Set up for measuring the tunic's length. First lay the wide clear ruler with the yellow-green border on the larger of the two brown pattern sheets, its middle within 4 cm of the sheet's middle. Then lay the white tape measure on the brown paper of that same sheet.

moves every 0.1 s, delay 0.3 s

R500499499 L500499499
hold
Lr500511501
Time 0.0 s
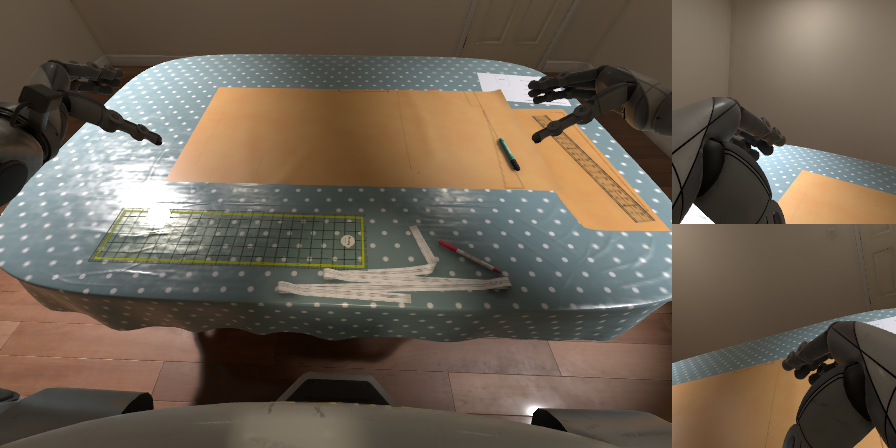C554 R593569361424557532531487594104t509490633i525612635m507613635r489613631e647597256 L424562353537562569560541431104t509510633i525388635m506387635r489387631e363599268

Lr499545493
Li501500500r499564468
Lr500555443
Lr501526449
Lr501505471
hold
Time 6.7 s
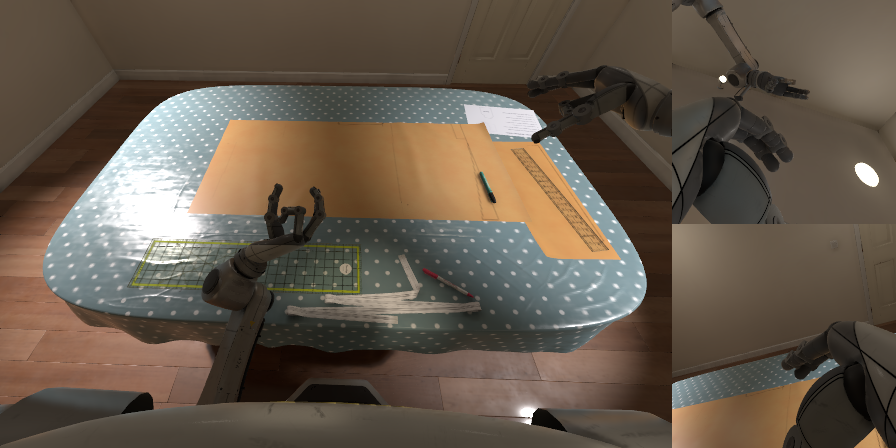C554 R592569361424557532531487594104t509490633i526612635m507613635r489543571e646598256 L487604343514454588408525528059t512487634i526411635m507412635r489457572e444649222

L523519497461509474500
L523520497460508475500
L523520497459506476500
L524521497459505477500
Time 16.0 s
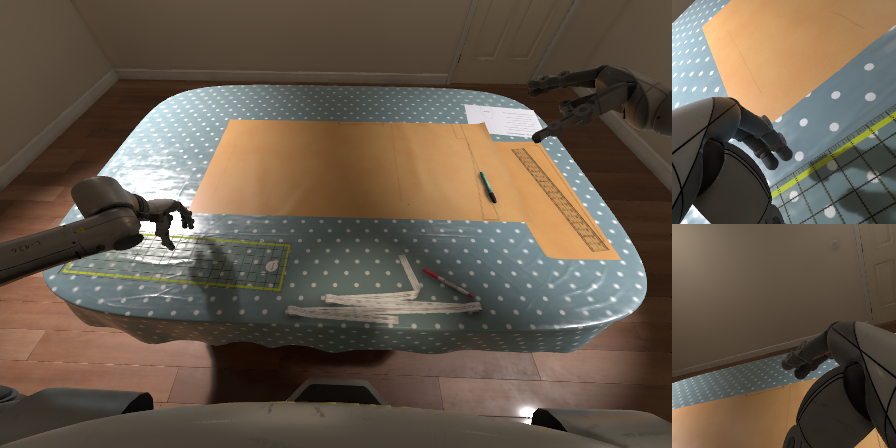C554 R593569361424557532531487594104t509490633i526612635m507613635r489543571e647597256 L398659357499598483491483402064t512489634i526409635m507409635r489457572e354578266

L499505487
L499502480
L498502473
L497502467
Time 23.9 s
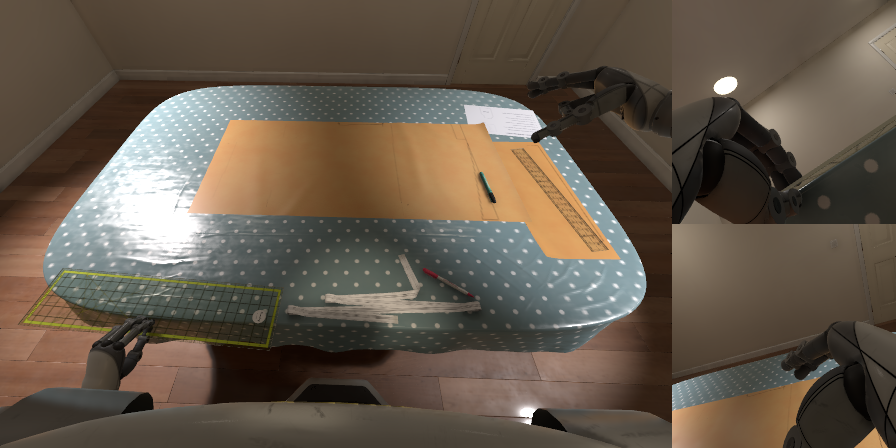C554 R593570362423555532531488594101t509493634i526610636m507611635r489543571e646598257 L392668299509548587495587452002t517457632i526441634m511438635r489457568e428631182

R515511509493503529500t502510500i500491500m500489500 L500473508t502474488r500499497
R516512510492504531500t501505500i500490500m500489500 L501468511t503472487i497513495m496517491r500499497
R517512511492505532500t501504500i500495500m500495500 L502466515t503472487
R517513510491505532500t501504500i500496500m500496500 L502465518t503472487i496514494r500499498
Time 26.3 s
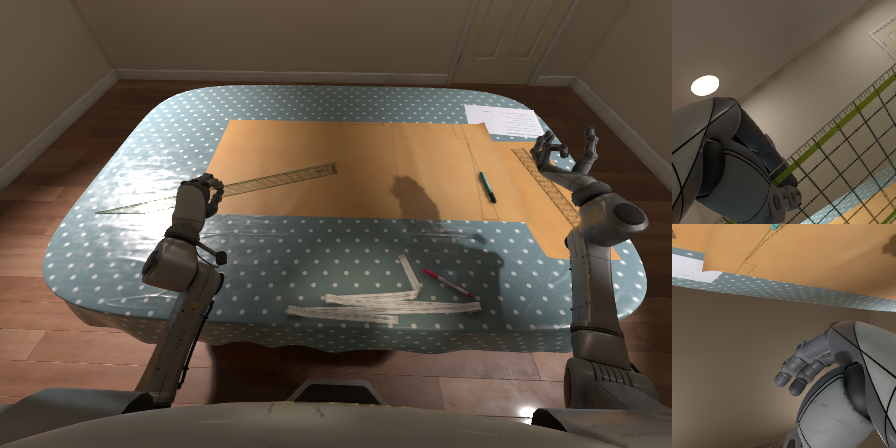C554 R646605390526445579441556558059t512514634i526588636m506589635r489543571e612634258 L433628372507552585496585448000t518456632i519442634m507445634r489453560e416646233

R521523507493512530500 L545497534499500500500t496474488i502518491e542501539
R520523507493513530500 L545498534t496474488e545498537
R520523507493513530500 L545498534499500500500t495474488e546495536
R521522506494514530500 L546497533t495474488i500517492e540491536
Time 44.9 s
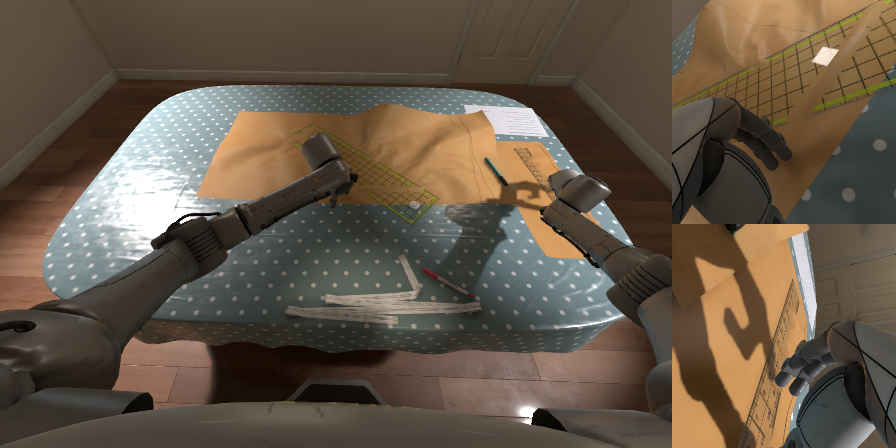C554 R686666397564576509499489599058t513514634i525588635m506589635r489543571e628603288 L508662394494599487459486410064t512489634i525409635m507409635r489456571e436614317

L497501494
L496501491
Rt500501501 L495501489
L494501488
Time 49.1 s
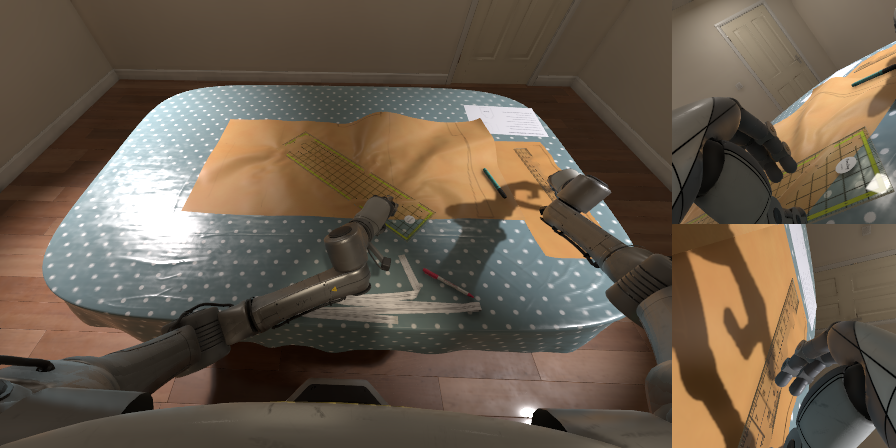C554 R686666397564576509499489599059t512513634i525588635m506589635r489543571e628603288 L540653364528584546456554428032t515473634i525425635m507425635r489456571e437640284

L510504496e510500499
L505502498e506500499
Le502500501
hold
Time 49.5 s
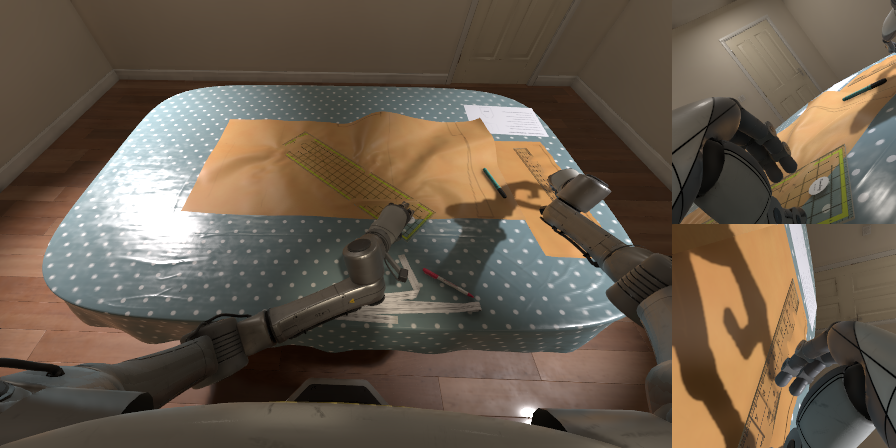C554 R686666397564576509499489599059t512513634i525588635m506589635r489543571e628603288 L550656362531582549456557431032t515473634i525425635m507425635r489456571e447643279

hold
hold
hold
hold
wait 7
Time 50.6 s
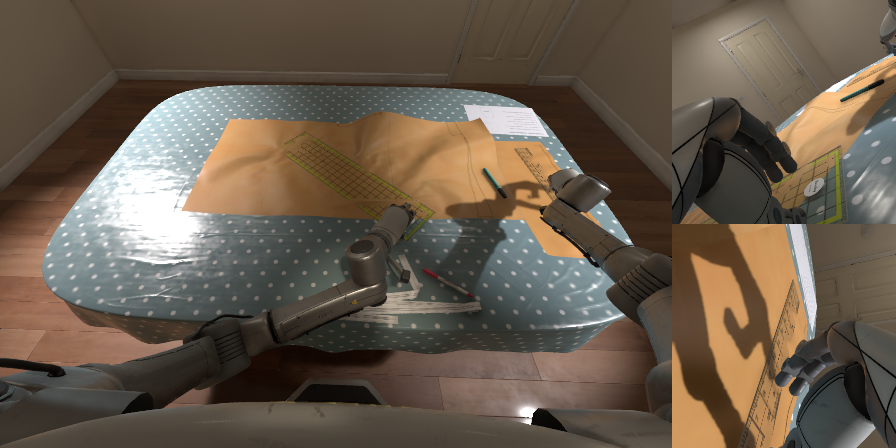C554 R686665397564576509499489599059t512513634i525588635m506589635r489543571e628603288 L551656362531582549456557431032t515473634i525425635m507425635r489456571e447643279

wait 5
Rt500500499
hold
hold
hold
Rt500500501
hold
L499500499
L499503499
Rt500501500 L500507499
L500512500
L500515500
L500512500
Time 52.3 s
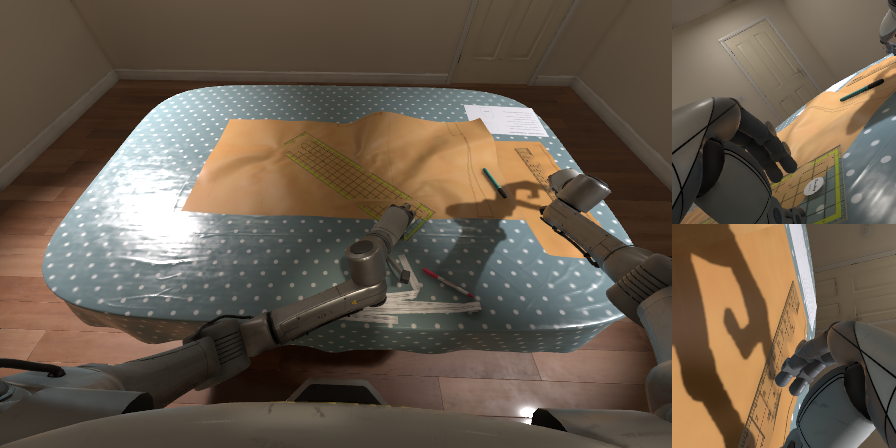C554 R686665397564576509499489599059t512513634i525588635m506589635r489543571e628603288 L550657361531582548456557431032t515473634i525425635m507425635r489456571e447643279

L500508501
L501504503
Rt500500501 L502502505t500501500
Rt500500501 L502501507t499503501
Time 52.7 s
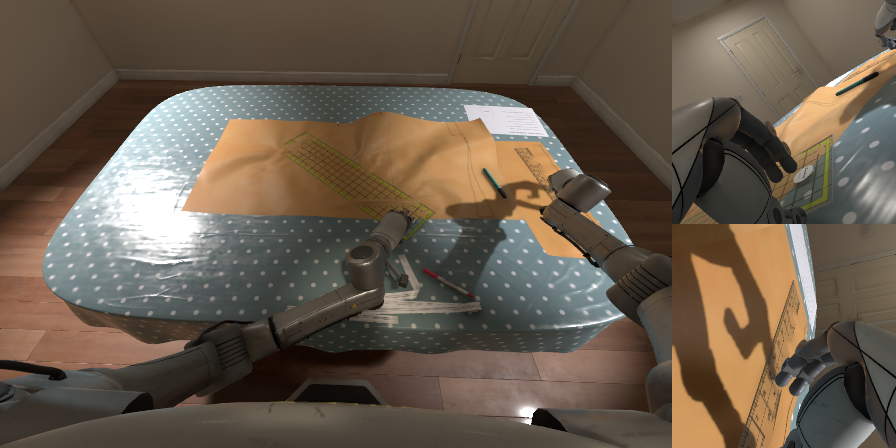C554 R686665397564576509499489599059t512513634i525588635m506589635r489543571e628603288 L551662362531582548456557431032t515473634i525425635m507425635r489456571e448644276

L502501507t499504501
L503501508
L504500509t499505501
L505501510t499506501e507495510
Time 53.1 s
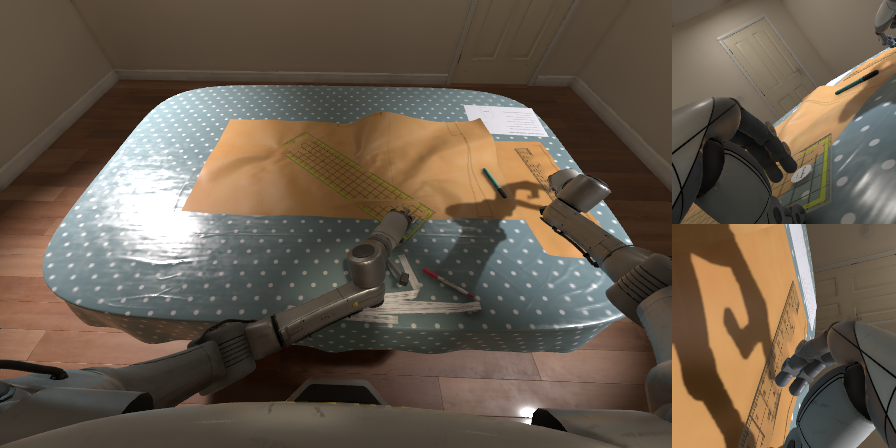C554 R686665397564576509499489599059t512514634i525588635m506589635r489543571e628603289 L552663364531582548456557431029t515471633i525425635m507425635r489456571e450643277

L504501511
L504501511
Rt500499499 L504502511t499505501
L504502511t499505501
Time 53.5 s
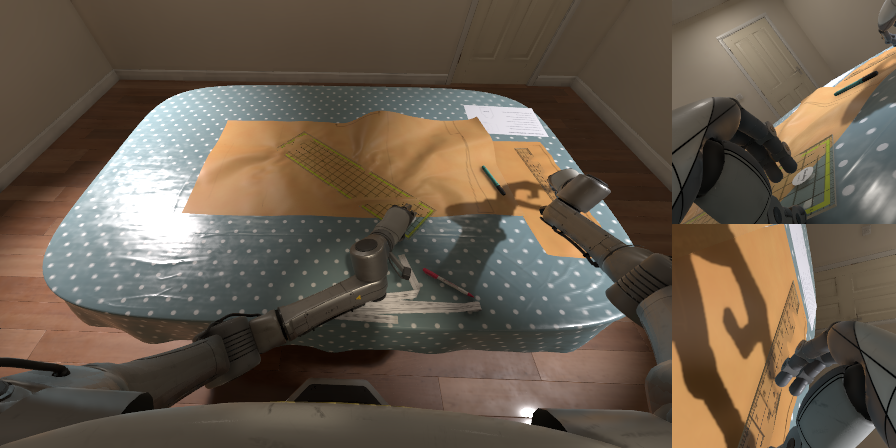C554 R686665397564576509499489599058t512514635i525588635m506589635r489543571e628603289 L554663367531582548456557431030t515472634i525425635m507425635r489456571e452642280

L504502511t499506501
L504502512
L504502512
L504502511t499506501e507493510
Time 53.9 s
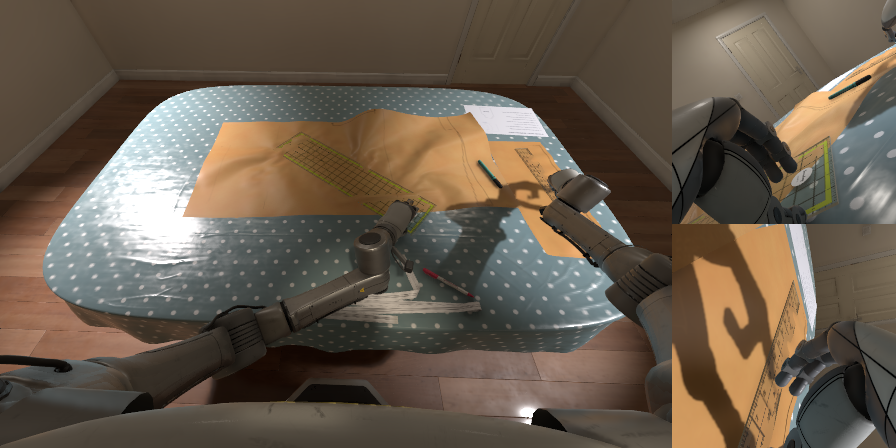C554 R686666397564576509499489599059t513513634i525588635m506589635r489543571e628603289 L556663371531582548456557431031t515472634i525425635m507425635r489456571e455640284

L504502510e504492512
Rt500500501 L503502508t499506501e503493512
L501502507e501495510
Le501497505
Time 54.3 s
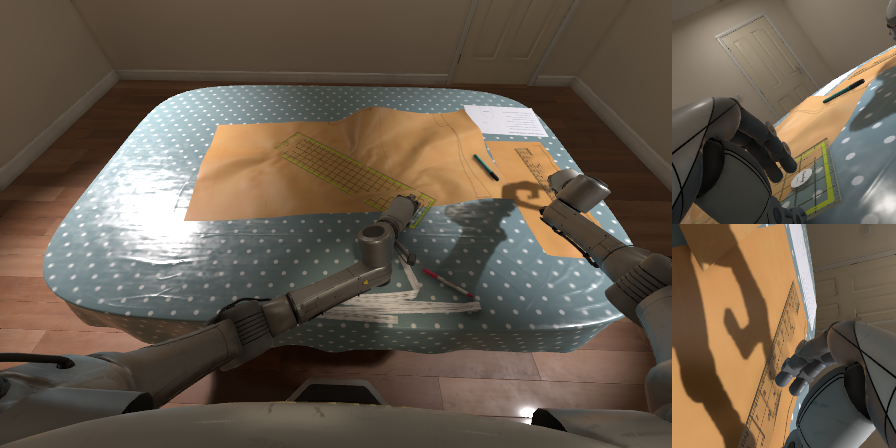C554 R686666397564576509499489599059t513513633i525588635m506589635r489543571e628603289 L558663376531582548456557431032t515473634i525425635m507425635r489456571e458638287

hold
hold
hold
hold
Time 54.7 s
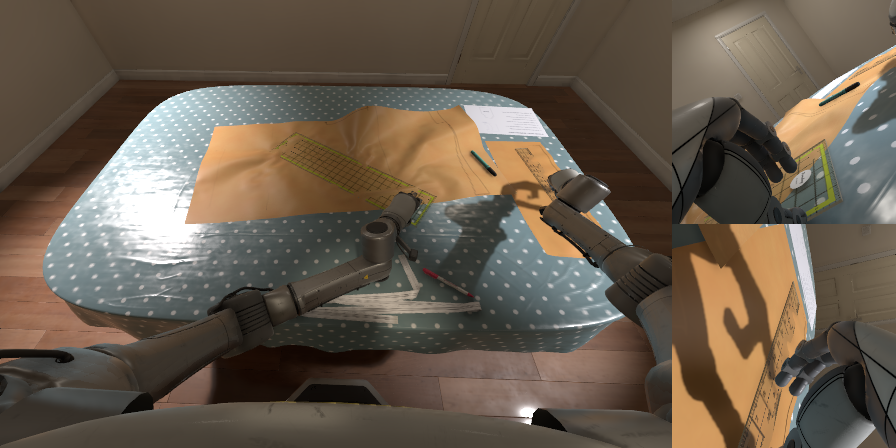C554 R686666397564576509499489599059t512513634i525588635m506589635r489543571e628603289 L559663378531582548456557431032t515473634i525425635m507425635r489456571e458636291

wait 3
Lt499506501
hold
hold
L499503501
hold
R499501499t500501499
R499500499
R499496499
R499491500t500498500i500502500m500501500
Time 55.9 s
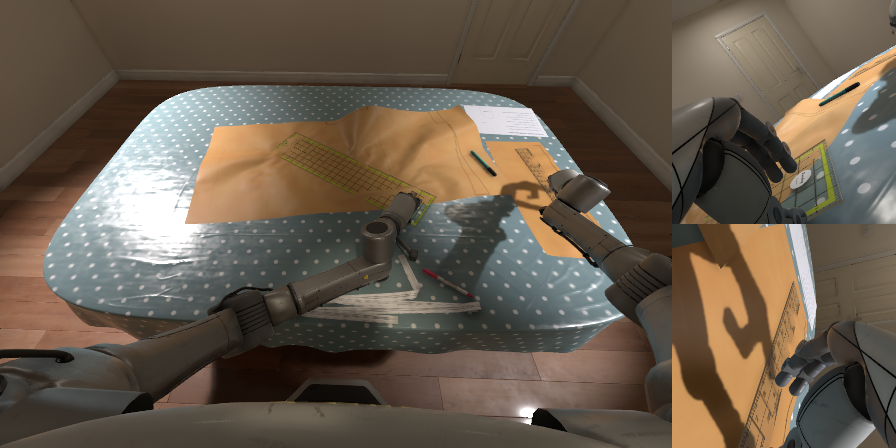C554 R686666397564576509499489599059t512513634i525588635m506589635r489543571e628603289 L559663378531582548456557431032t515473634i525425635m507425635r489456571e458636291

R500482500t499497500i500503500m500502500
R499474499
R496469499500498500500
R492469500500496500500
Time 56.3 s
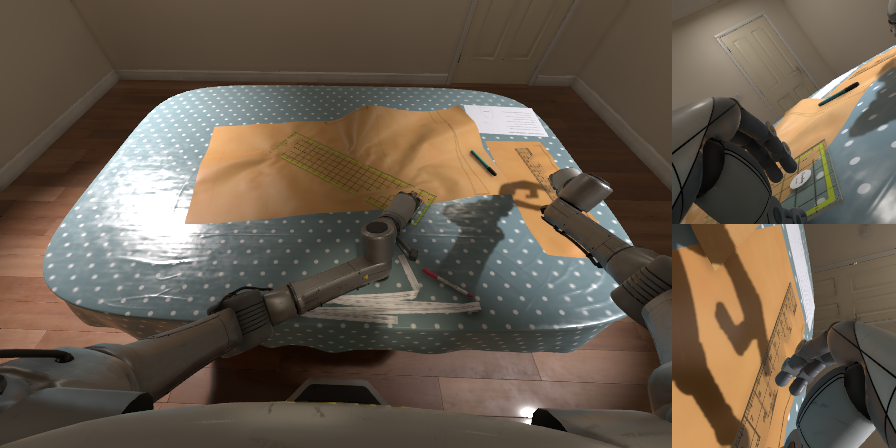C554 R686664397564577510499488599060t512513633i525589635m506589635r489543571e629602287 L559663378531582548456557431032t515473634i525425635m507425635r489456571e458636291

R485476502500492500500
R478484504500488499500
R472492505501485499500
R468497505501483499500
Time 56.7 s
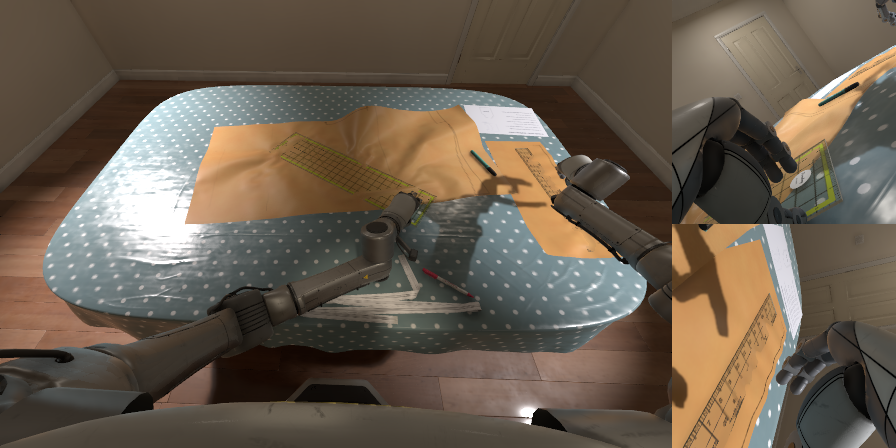C554 R683651397563576514493488599063t512511633i525591635m506591635r489543571e637595281 L559663378531582548456557431032t515473634i525425635m507425635r489456571e458636291

R467499505501481499500
R468499505501481499500
R468499505501482499500 Lt499507501
R467499506501482500500
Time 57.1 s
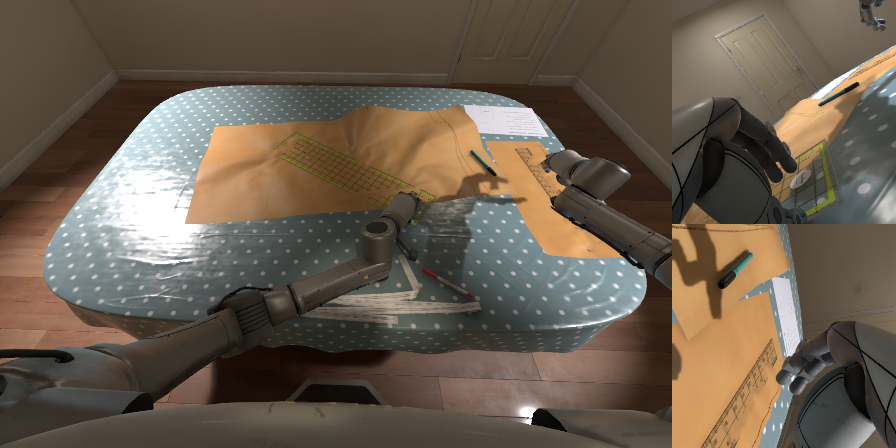C554 R670648401560575530469487594063t512511633i525591635m506591635r489543571e641592277 L559663378531582548456557431032t515473634i525425635m507425635r489456571e458636291

R468498506501481500500
R468498506501481499500
R468499506501481499500
R468499506501482499500
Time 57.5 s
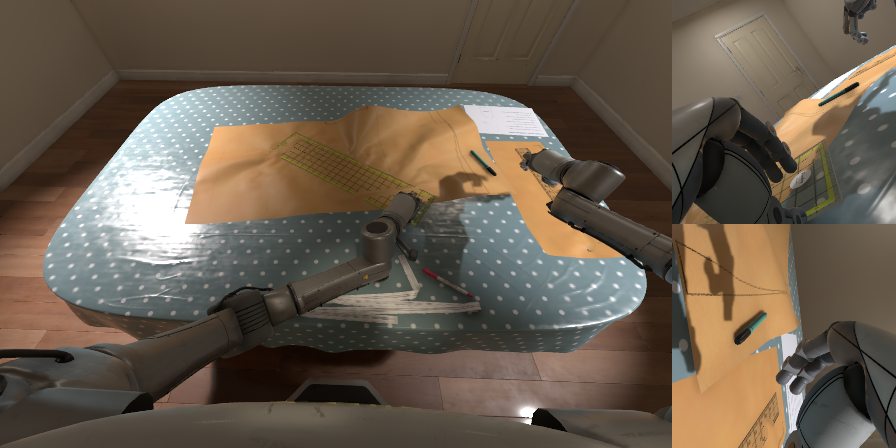C554 R658648404552573544448486584063t512511633i525591635m506591635r489543571e642590277 L559663378531582548456557431032t515473634i525425635m507425635r489456571e458636291

R468500506501482500500
R467502506501481500500
R466506507501482499500
R465510508501483499500
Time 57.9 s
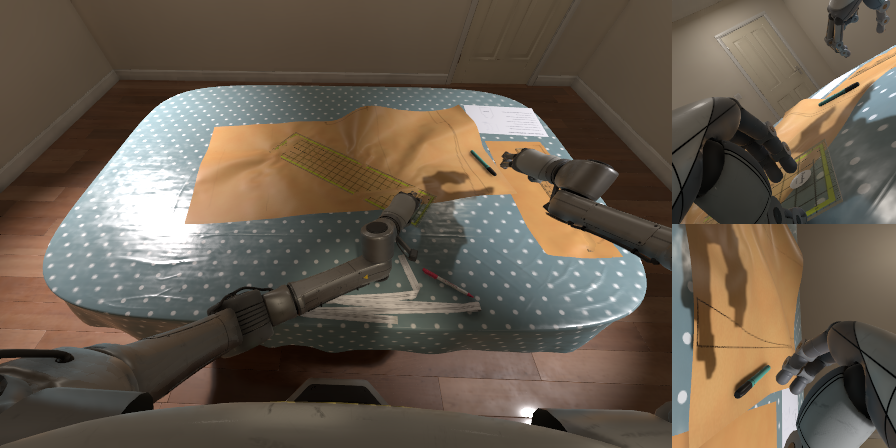C554 R644648407540571558427487567064t512511633i525591635m506591635r489543571e643585280 L559663378531582548456557431032t515473634i525425635m507425635r489456571e458636291

R466512508500484499500
R470511506500486499500
R477509504500490500500
R486506502500494500500
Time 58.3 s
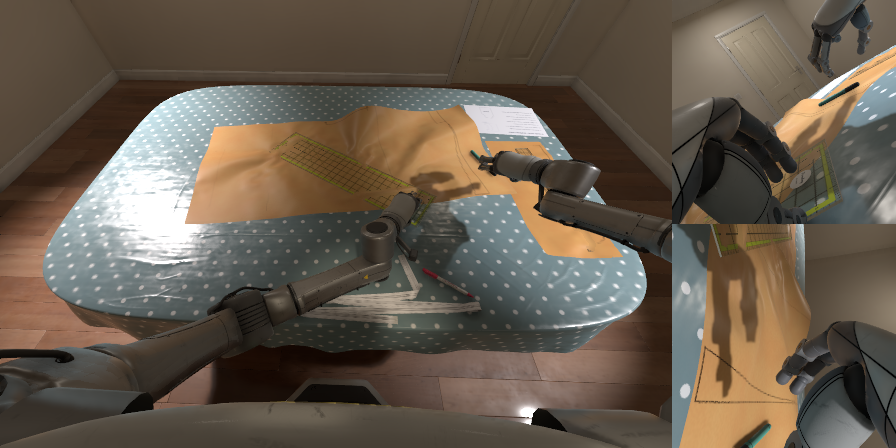C554 R629651411524570567412487545064t512511633i525591635m506591635r489543571e640581287 L559663378531582548456557431032t515473634i525425635m507425635r489456571e458636291

R492502501
R497500500
hold
hold
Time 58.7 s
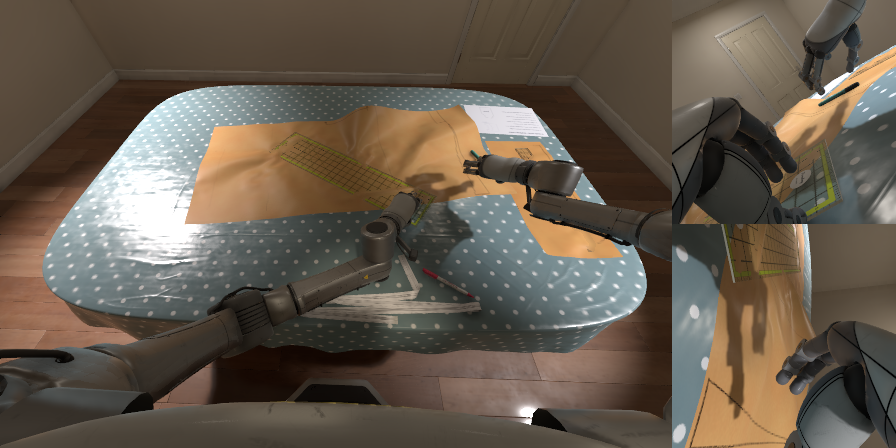C554 R620655413516570570407488533064t512511633i525591635m506591635r489543571e636582293 L559663378531582548456557431032t515473634i525425635m507425635r489456571e458636291

hold
hold
R499500500
hold
Lt499508501
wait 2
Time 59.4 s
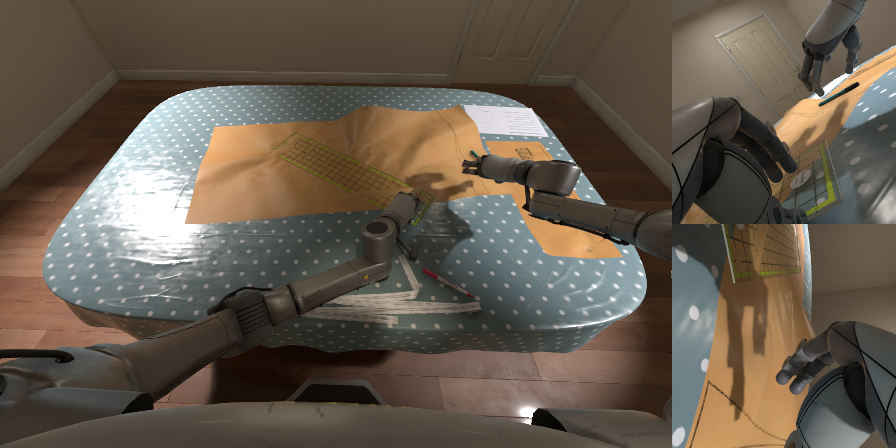C554 R620655413516570570407487534064t512511633i525591635m506591635r489543571e635582294 L559663378531582548456557431032t515473634i525425635m507425635r489456571e458636291

R500504499
R500510499
R499516499 L498501501
R499519499 L498499501
R499517499
R499512499 L498500500
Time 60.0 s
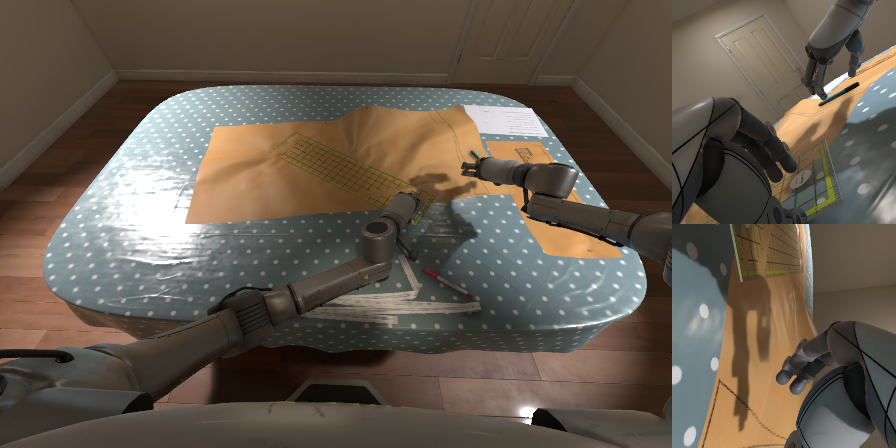C554 R620659413516570570407488534064t512511633i525591635m506591635r489543571e633585294 L559663378531582548456557431032t515474634i525425635m507425635r489456571e458636291

R498507498 Lt499505501
R498504497
R499502496
R498500494 Lt499504500
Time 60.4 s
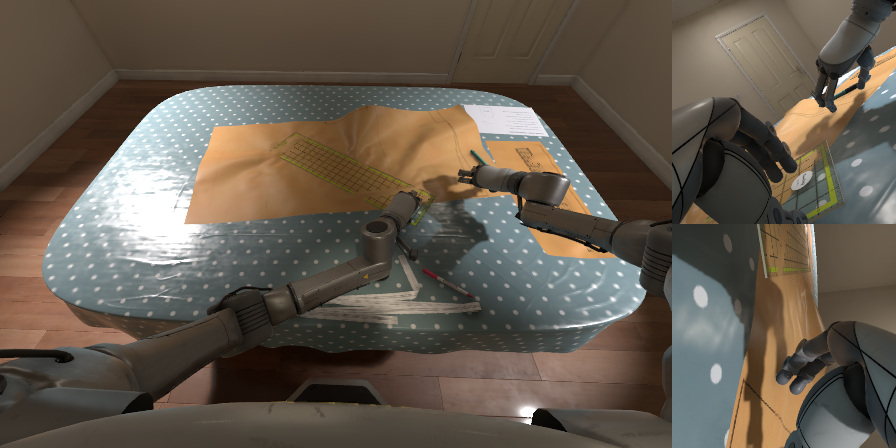C554 R620665413516570570407487533064t512511633i525591635m506591635r489543571e631589295 L559662378531582548456557431034t514475634i525425635m507425635r489456571e457636290

R498500491500501500500
R497500489t500500501
R497500487500502500500 Lt499504500
R497500487 Lt499503500
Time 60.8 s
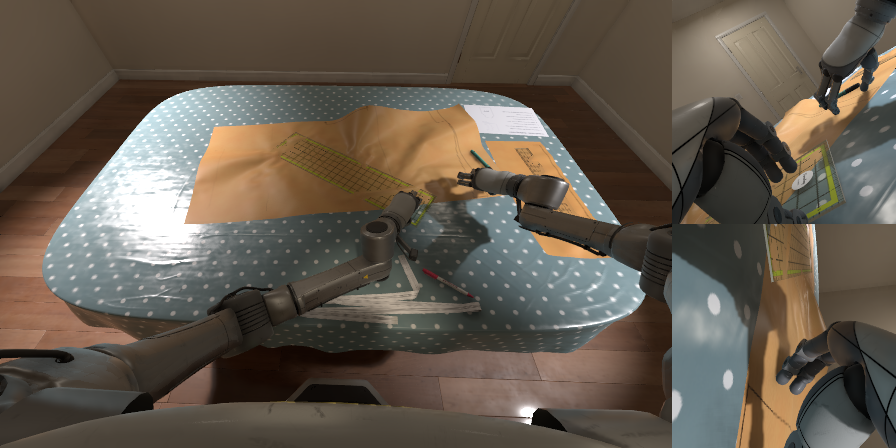C554 R620666411516570570407488534063t512511633i525591635m506591635r489543571e632591293 L559662378531582548456557431034t514475634i525425635m507425635r489456571e458636290

R498500487500502500500
R497500488
R496500487500502501500t500499500 Lt500502501
R497500487
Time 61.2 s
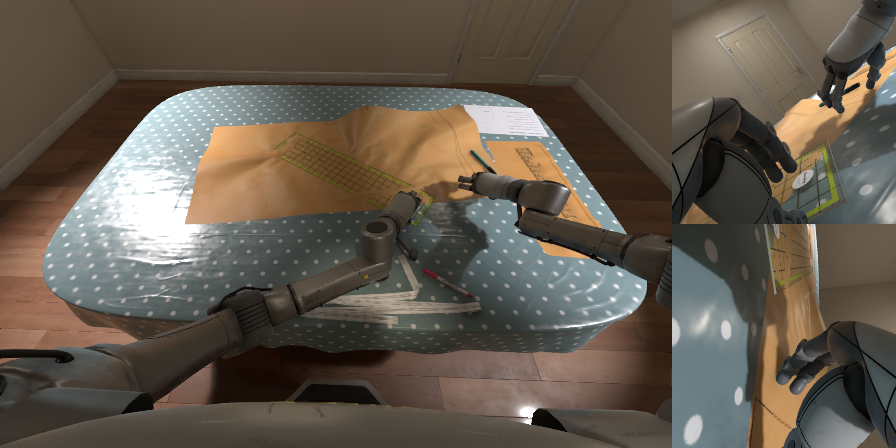C554 R619666406518570569408488536063t512511634i525591635m506591635r489543571e636591287 L559663378531582548456557431034t514475634i525425635m507425635r489456571e458636290

R497500487500502500500
R497500488500502500500
R497500488500502500500 Lt500502500
R497500488500502500500 L499499500
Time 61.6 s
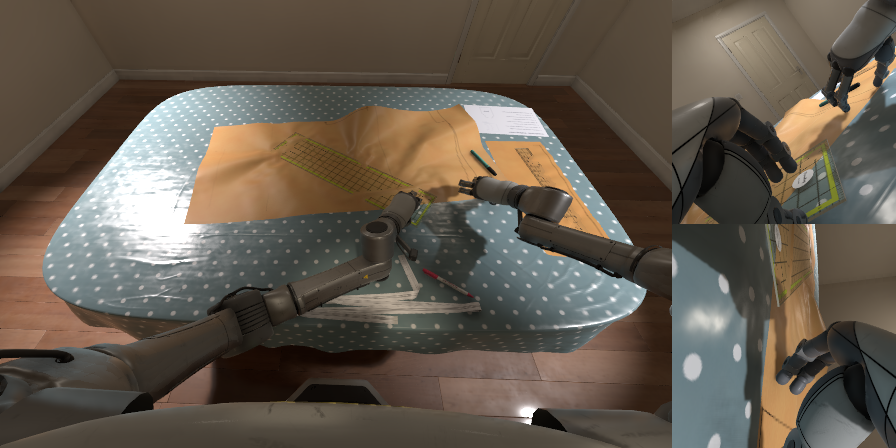C554 R618666402520570569408488538064t512511634i525591635m506591635r489543571e638592282 L559662378531582548456557431033t514474635i525425635m507425635r489456571e458636290

R498500488t500500499 Lt500501500
R498500488501502501500
R497500487
R496500487500502500500 L499498499
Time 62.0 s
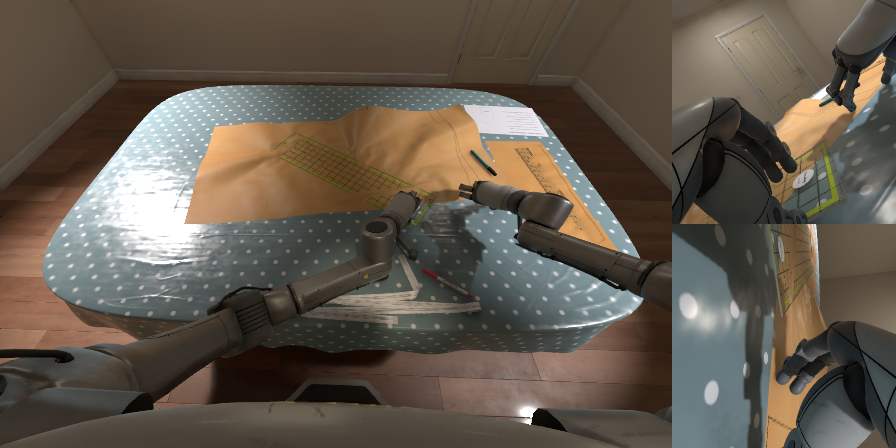C554 R617666397522570568410488541064t512510634i525591635m506591635r489543571e640595277 L559662378531582548456557431033t514475634i525425635m507425635r489456571e458636290

R497500488500502500500
R497499488500502501500 Lt500499500
R497499488500502501500t500500501
R498500488500502500500 L499499499
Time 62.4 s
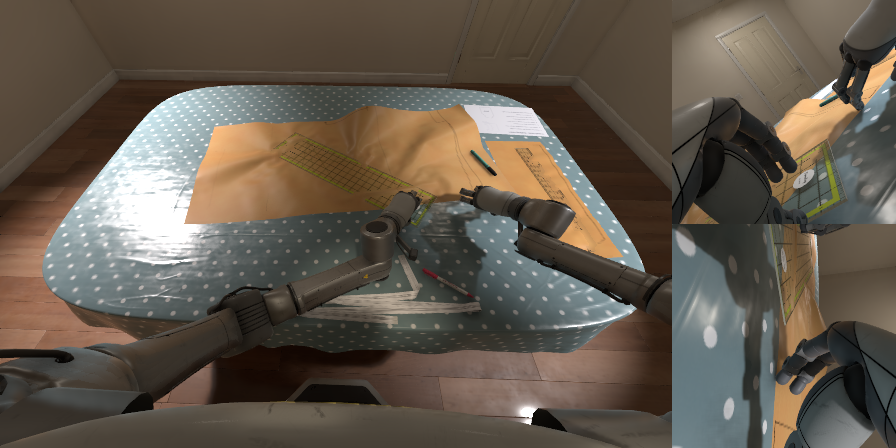C554 R616666392524569568411488543064t512510633i525591635m506591635r489543571e641597270 L559662378531582548456557431034t514475635i525425635m507425635r489456571e458636291

R497500488500502500500
R497500488500502500500
R497500491
R498500494500501500500
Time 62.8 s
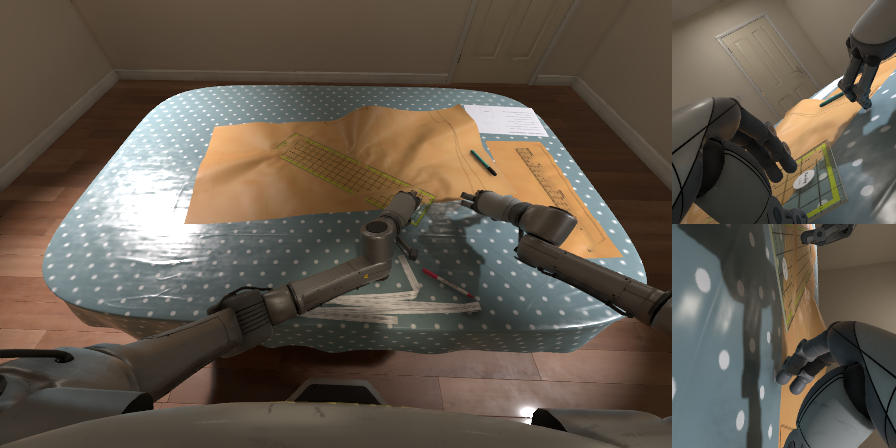C554 R616666387525569567412488546064t512511634i525591635m506591635r489543571e642600265 L559662378531582548456557431033t514474634i525425635m507425635r489456571e457636290

R499500497
hold
hold
hold
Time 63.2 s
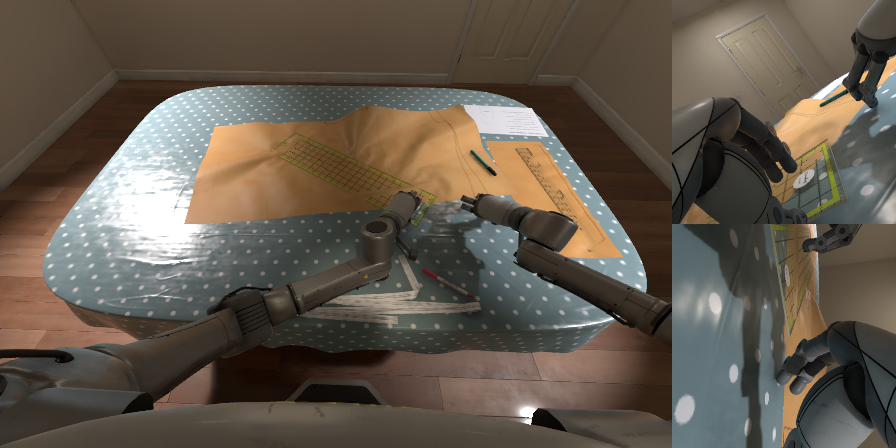C554 R615666384527569567413488547064t512511634i525591635m506591635r489543571e642602261 L559662378531582548456557431033t514474634i525425635m507425635r489456571e457636291

hold
Rt500500499 L499498499
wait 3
R499495499t501504500i500496500m500497500
R499490499t501506501i500495501m500495500
R499483500500502501500i500495500
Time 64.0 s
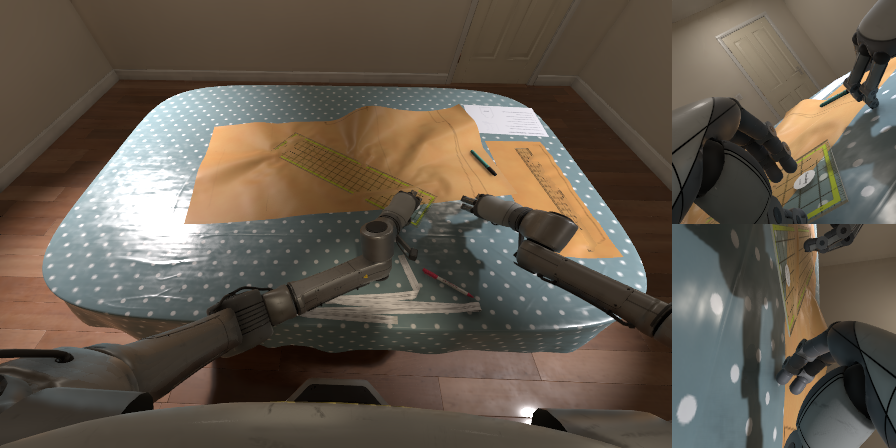C554 R615666384527569567413488547064t512511633i525591635m506591635r489543571e642602260 L559662378531582548456557431033t514474634i525425635m507425635r489456571e457636291

R499479502499503502500t501504500i500495500m500495500
R499481506497506504500t500506499m500497499
R500486510496510507500t501519497i500491499m500490498r500501498
R499491514495513508500t500501500i500499500m500499500r501500500
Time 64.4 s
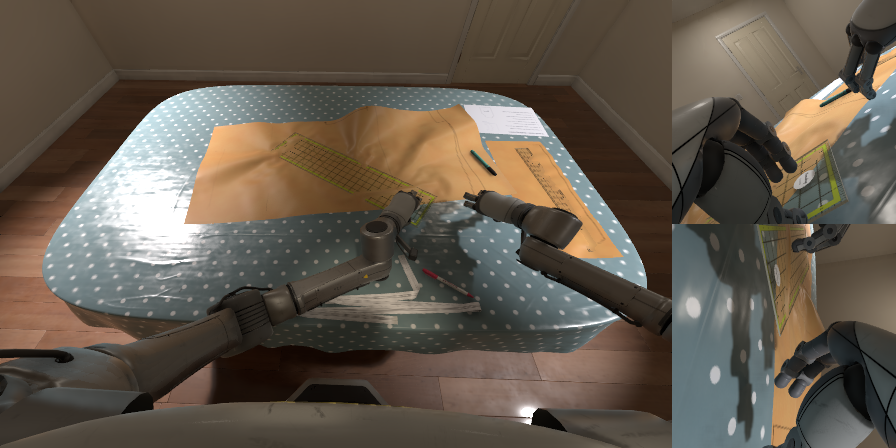C554 R615662384527570566414487549054t513516634i525586635m506586635r489543571e643600260 L559662378531582548456557431033t514474634i525425635m507425635r489456571e457636290

R500495515494515509500
R500496515493515509500
R500497515493515509500r500500501
R500496515494515509500
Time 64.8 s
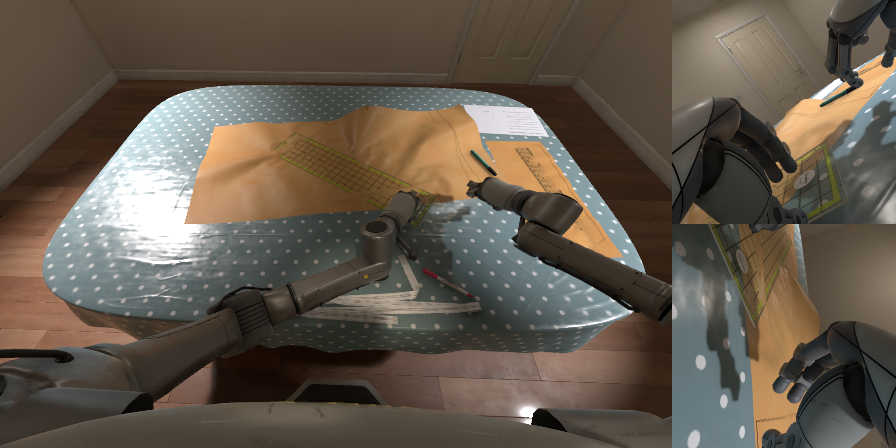C554 R616657390529578555426482565042t514523633i525581635m506582635r490543571e643598265 L559662378531582548456557431033t514474634i525425635m507425635r489456571e457636290

R500496515494516509500
R500496515494516509500
R501496516494515509500
R501496515493515509500
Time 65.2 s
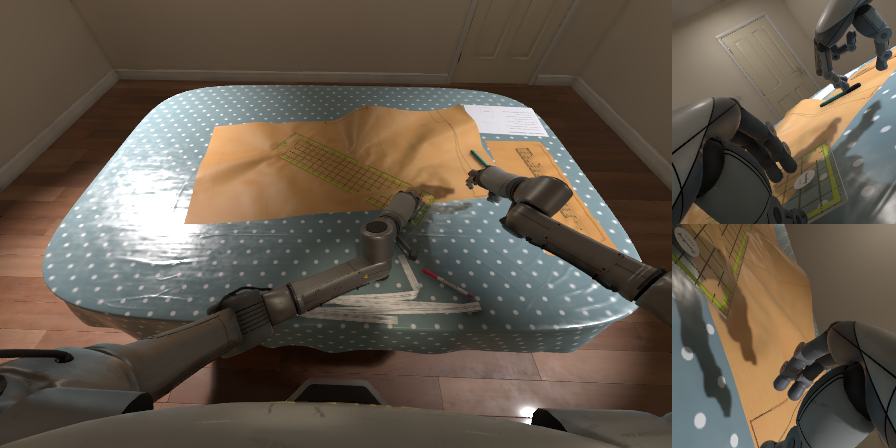C554 R616657396528587540446480582047t513519634i525583635m506583635r490543571e638600273 L559662378531582548456557431033t514474634i525425635m507425635r489456571e457636290

R500496515493515509500
R501497515494515509500
R501497515494515509500
R501496515494516509500
